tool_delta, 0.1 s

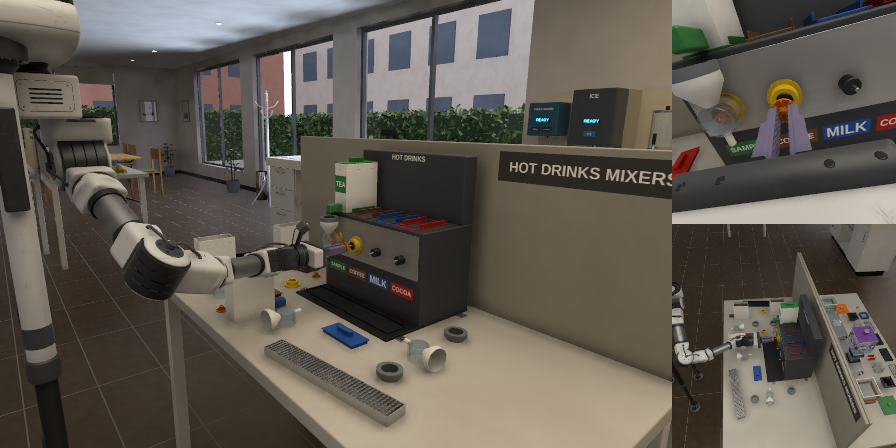R 10 336 1210, 80 1 60, 60 0 -80, 11. Base. Camera 1246, 0 21 98, 100 0 0

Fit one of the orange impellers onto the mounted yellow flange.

R501501509500500500489 B500500500
